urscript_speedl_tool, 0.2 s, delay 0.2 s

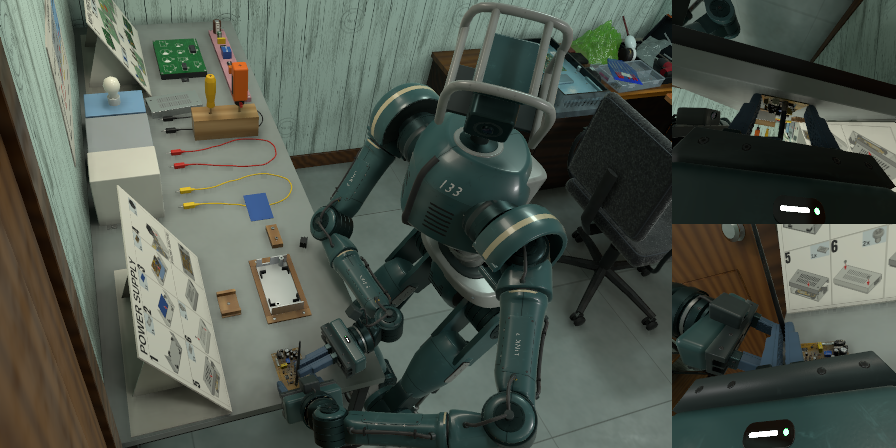R 60 1067 647, -86 16 -49, -49 0 87, 6. L 55 1114 641, -27 62 74, -94 0 -34, 61. Base. Camera 1129, 9 70 70, 99 -12 0

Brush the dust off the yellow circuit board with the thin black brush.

speedl(in_tool([0.041, 0.005, -0.003, 0.00, 0.00, 0.00]), a=5) # right
rq_move(255) # right
speedl(in_tool([0.000, 0.000, 0.000, 0.00, 0.00, 0.00]), a=5) # left
rq_move(138) # left
set_base([0.000, 0.000, 0.00])
